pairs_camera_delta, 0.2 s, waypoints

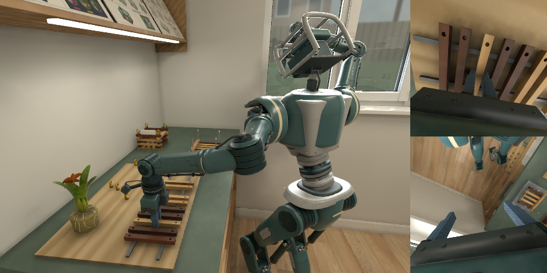R 450 -330 1176, 2 94 34, -89 17 -43, 110. L -162 284 758, 2 94 34, 12 -34 93, 15. Base. Camera 550, -2 -94 -34

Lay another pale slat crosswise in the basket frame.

R: position x=+0 y=+0 z=+0 | L: position x=+0 y=-9 z=-3 rotation rx=-0.1 ry=+0.4 rz=+0.2 grip=-15 | base forward=-1 left=+0 turn_left=+0.0
